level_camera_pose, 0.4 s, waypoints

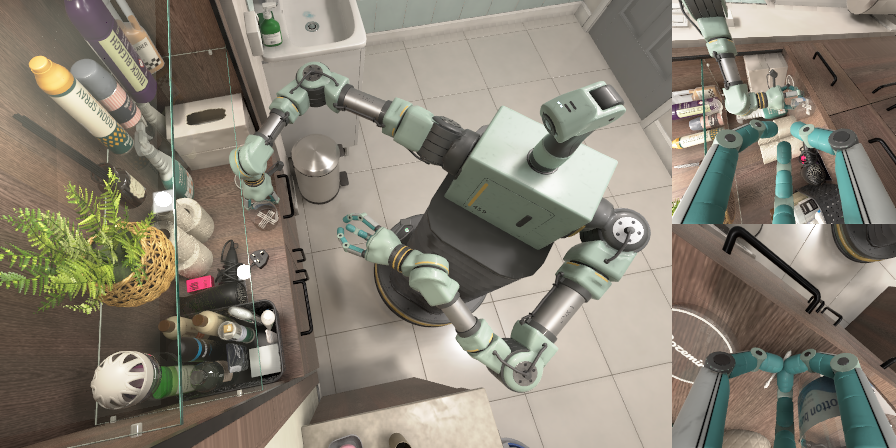R -243 1012 458, -5 100 -3, 27 -1 -96, 1, tips 0 -10 132, 6 5 132, -6 5 133. L 19 828 306, -73 35 59, 50 86 12, 18, tips 0 17 146, 15 -8 147, -15 -8 147. Camera 1912, -1 94 35, 100 1 0
R439753365495600497527499404001t500500500i500500500m500500500 L505707326427535559550586512018t500500500i500500500m500500500

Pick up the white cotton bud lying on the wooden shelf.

R438737374469593481559503420000t500503498i496497497m505496496 L504707326428536559551586509018i501500500m499500500
